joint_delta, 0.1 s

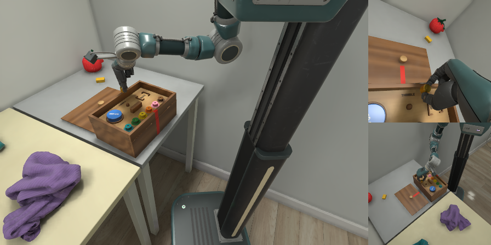R joints -15 19 -9 119 -21 -93 77, 361 -277 147, 0 0 -100, 43 -90 0, 5, tips 15 33 124, 16 62 126, 7 45 63, -10 42 56, -22 42 51. Torso joints 903. Base. Camera 190 375 550, -8 -74 -67, -100 8 3

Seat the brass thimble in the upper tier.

R490473459491457502528495t501511497i501490497m500500500r500500500l500500500
